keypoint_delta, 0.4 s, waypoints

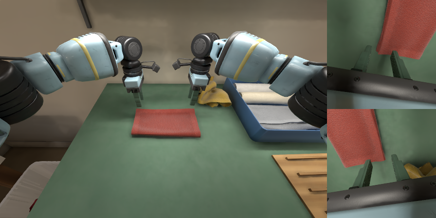R 120 340 400, -7 99 -11, 2 11 99, 42. L -102 349 400, 7 99 -11, -1 -11 -99, 42. Base. Head 0 45. Camera 419, 0 71 71, 100 0 0

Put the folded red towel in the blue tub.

R494535498502498498502500498 L504531499496500497496502497 B500500500 E500499
